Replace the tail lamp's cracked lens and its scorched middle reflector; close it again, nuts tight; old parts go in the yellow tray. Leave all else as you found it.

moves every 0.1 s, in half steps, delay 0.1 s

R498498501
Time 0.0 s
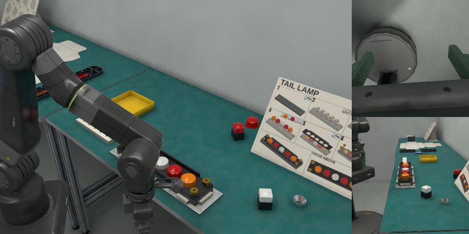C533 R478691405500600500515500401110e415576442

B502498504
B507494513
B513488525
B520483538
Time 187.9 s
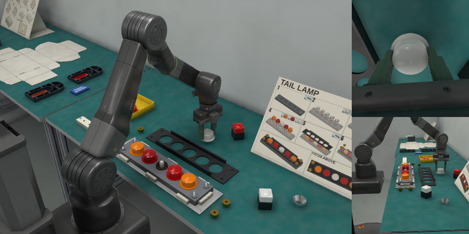C533 R528718541500600500581500559049e477593501

R499512496
R499524496
R499522498
R499514498500500500514
hold
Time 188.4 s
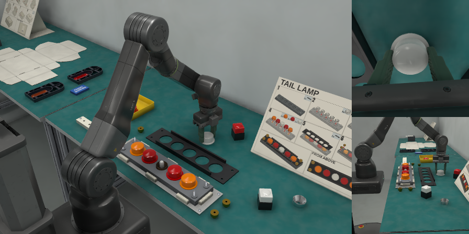C533 R528722541500600500581500559049e478595502

R499502498
hold
hold
hold
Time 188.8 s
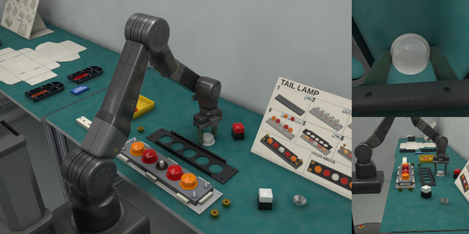C533 R528723541500600500581500559063e479595503

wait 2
R499486498
R499474498
R498466499
R497460497500500500470
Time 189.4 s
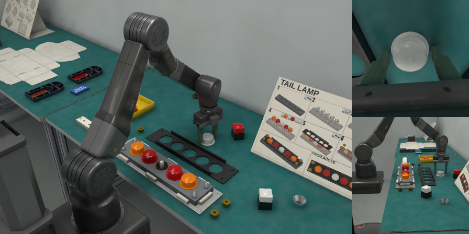C533 R528720541500600500581500559063e478594501

R492440492500498500500
R480424481500494500500
R460424459500492500500
R441438437501492502500
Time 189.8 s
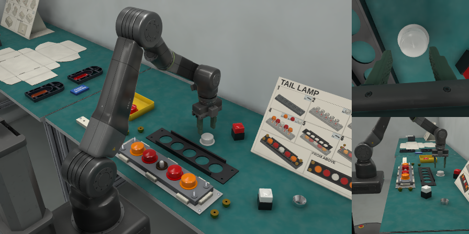C533 R526708539500600500580500560043e473587495

R430458426501492502500
R424474421500492500500
R420488418498492501500
R420496418498492501500
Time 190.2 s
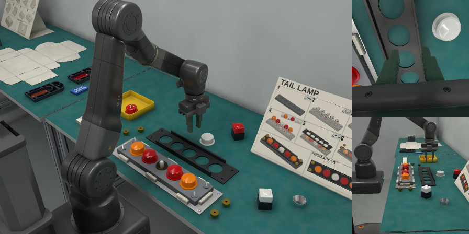C533 R513698524500600501576500565033e460577480

R421502418500494500500
R421504418500494500500
R427512423500494500500
R436518433498494501500
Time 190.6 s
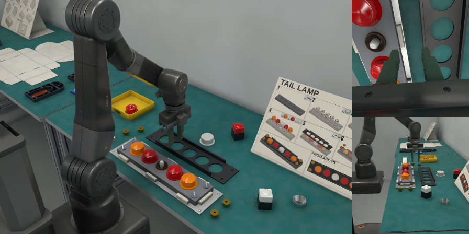C533 R495698507500600500572499569033e449571465

R454524454499494502500
R474526474
R491520488500498500500
R497508497
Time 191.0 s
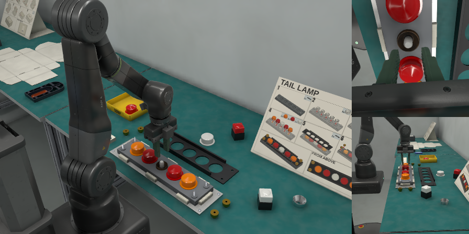C533 R485704496500600500570500572033e445570461

hold
R500500500
hold
hold
hold
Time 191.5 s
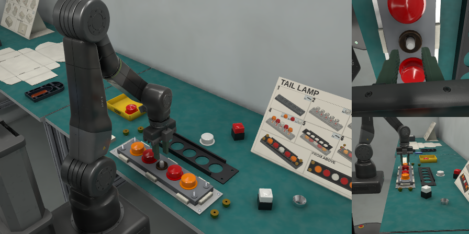C533 R485704496500600500569500572033e445570461

hold
R500514500
R498530501
R498538501
R500536500
R500528500
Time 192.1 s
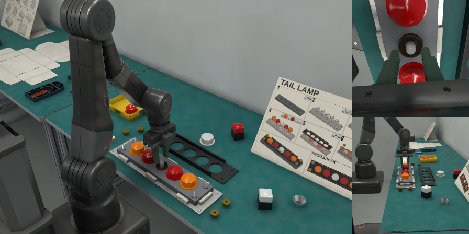C533 R485710496500600500569500572033e448571467

R500520500
hold
R499504498
R499500498
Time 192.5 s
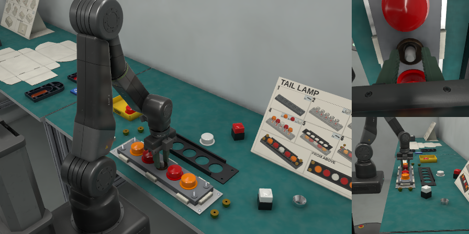C533 R485714496500600500569500572033e451573472

R500500500500500500468
R500498500
hold
hold
hold
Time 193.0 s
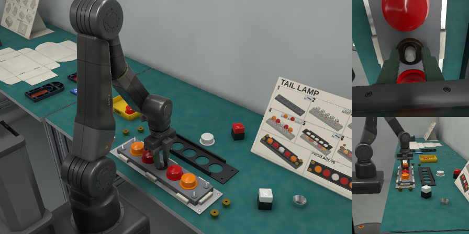C533 R485714496500600500569500572033e451573472

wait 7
R500502500
hold
hold
R500498500
R500494500
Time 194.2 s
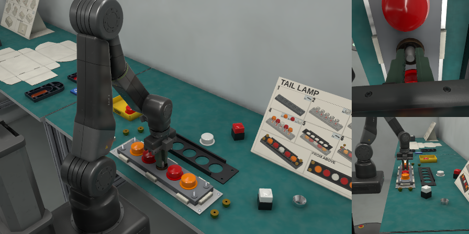C533 R485714496500600500569500572015e451573472

R500490500
R500488500
R500494500
hold
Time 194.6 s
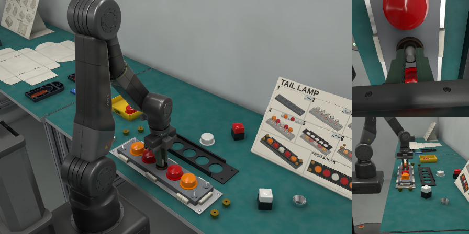C533 R485713496500600500569500572015e450572470

hold
hold
R499478498
R499456498
R500444500
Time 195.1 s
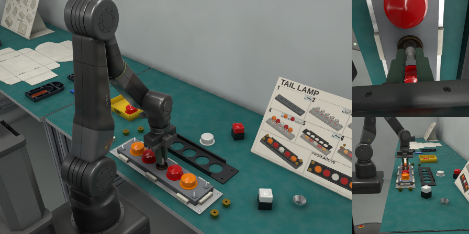C533 R485708496500600500569500572015e447571465

R495444504
R475450521
R453458542
R433470560
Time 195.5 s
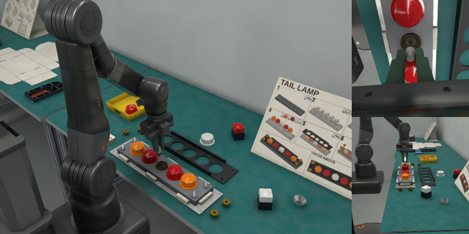C533 R480697501501600500569500572015e440569455

R422482569501500502500
R419492574
R417496575
R417498575
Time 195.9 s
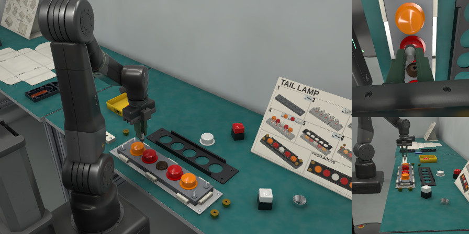C533 R465694514501600500569500572015e438569455

R417500575
R417504575
R417508575
R417514575
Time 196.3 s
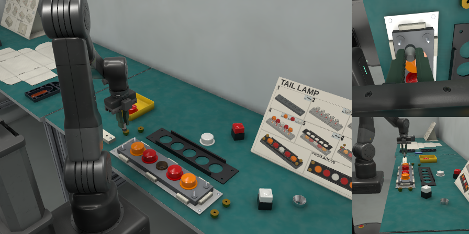C533 R447695530501600500569500572015e435570464

R418520572
R427534566
R440544554
R463544533
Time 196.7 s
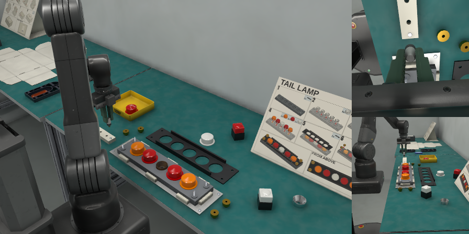C533 R431700545501600500569500572015e429574479

R483538515
R497524505
R500512500
hold
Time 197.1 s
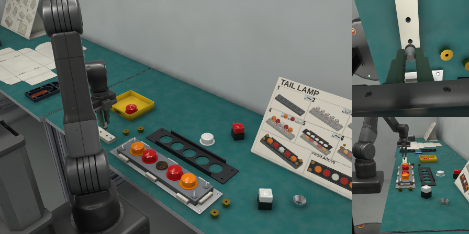C533 R427707548500600500569500572015e425577488

hold
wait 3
R503498497
hold
hold
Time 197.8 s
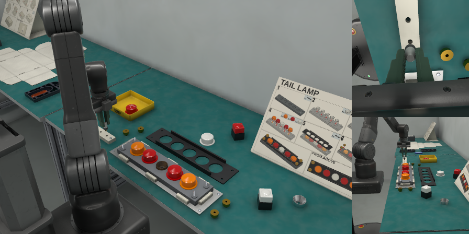C533 R427707548500600500569500572015e425578488

hold
R501514498
R501528498
R501528498
R501518498
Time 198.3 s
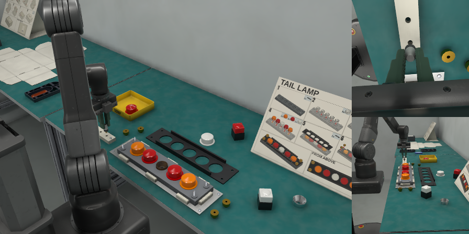C533 R427710548500600500569500572015e425579490

R501512498
R501512498
hold
hold
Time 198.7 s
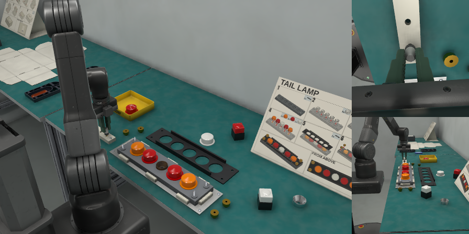C533 R427714548500600500569500572015e424580493

hold
R501504498
R501508498
R501508498
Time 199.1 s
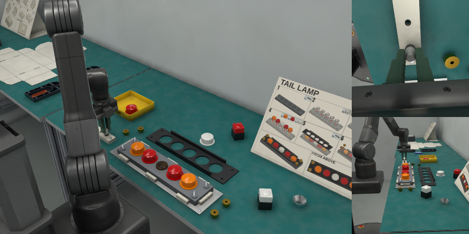C533 R427715548500600500569500572015e424581494

R501506498500500500514
hold
hold
hold
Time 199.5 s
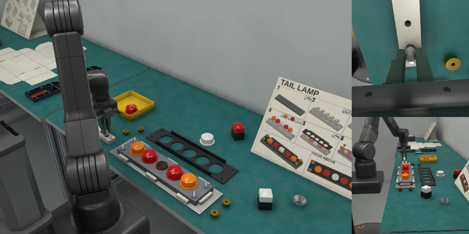C533 R427716548500600501569500572015e424581495

hold
hold
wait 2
R500484500
R503466497500500500530
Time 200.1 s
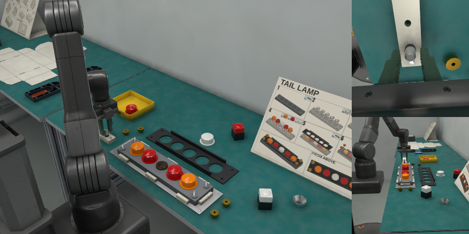C533 R427716548500600500569500572029e424581495

R515444486
R529432471
R553438452
R572456437
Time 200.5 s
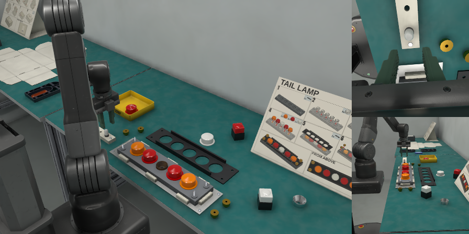C533 R432704544500600501569500572046e427576485

R580472428
R581482426
R583490423
R585496423
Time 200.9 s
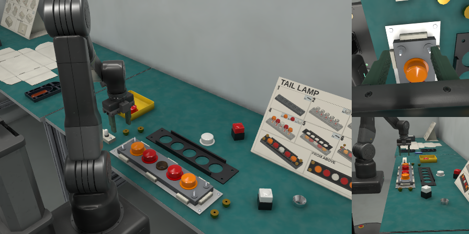C533 R449698529499600501569500572059e434571469

R585500425
R585502425
R585504425
R585508425
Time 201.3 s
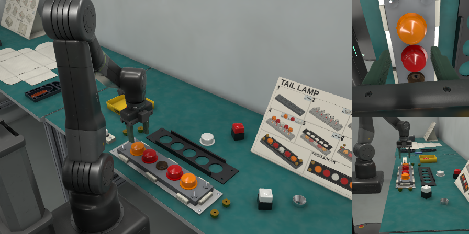C533 R467698512499600501569500572059e438569460

R580514430
R570518439
R550524455
R530526473
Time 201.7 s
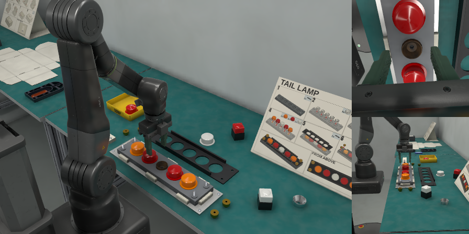C533 R482701498499600501570500572059e442569458

R514518490
R506510498
hold
R500500500
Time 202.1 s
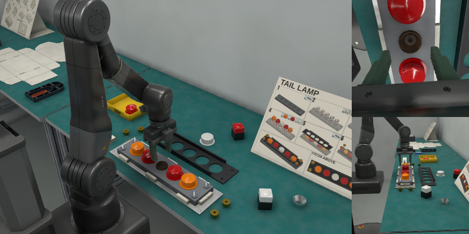C533 R485705496500600500569500572059e445570461

hold
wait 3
R498500501
hold
hold
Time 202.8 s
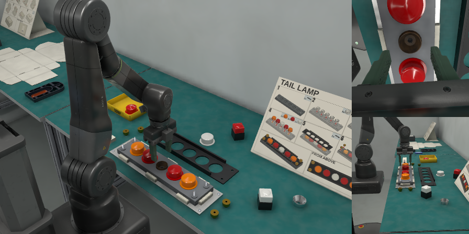C533 R485705496500600500569500572059e445570461

hold
R500518500
R500538500
R500548500
R499544498
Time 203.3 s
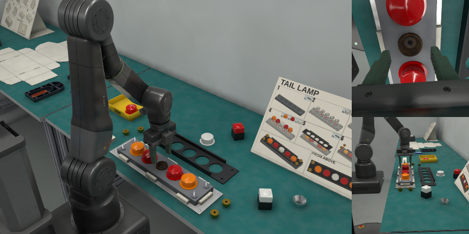C533 R485709496500600500569500572059e448571466

R499534498
R500522500
R500510500
hold
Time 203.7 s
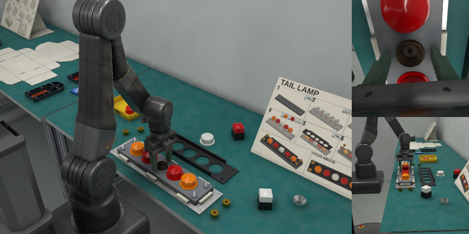C533 R485717496500600500569500572059e453574475

hold
R499500498500500500480
hold
hold
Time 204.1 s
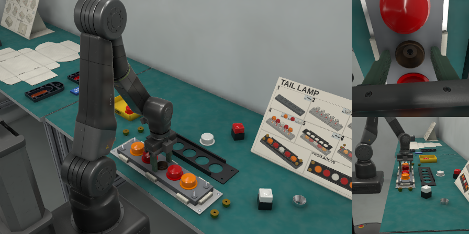C533 R485717496500600500569500572053e453574475

hold
hold
hold
R498478501500500500495
R498458501
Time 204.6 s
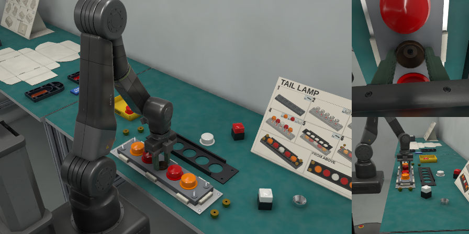C533 R485715496500600500569500572042e452573473

R499446498
R499446502
R488452530
R477462558
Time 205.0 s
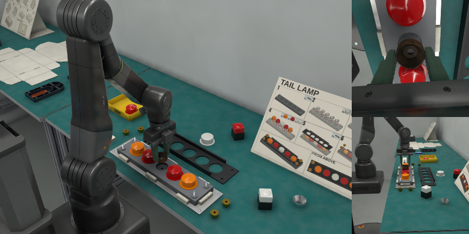C533 R484705497500600500569500572042e446570463

R466476582
R461484594
R461490600
R461494600
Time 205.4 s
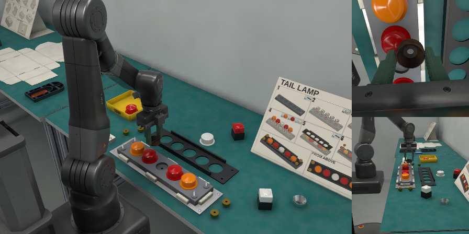C533 R477700515500600500569500572042e443570465

R459496600
R459496600
R459496600
R461498598
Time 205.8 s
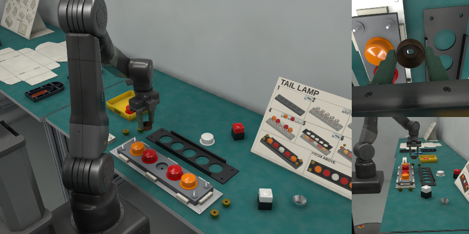C533 R469699537500600500569500572042e442573477

R461500598
R461500598
R461500598
R461500598
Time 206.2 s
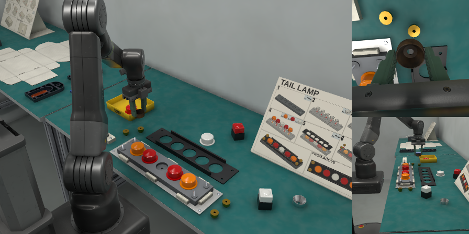C533 R459699561500600500569500572042e439580494

R461500598
R461502598
R461504598
R461504598
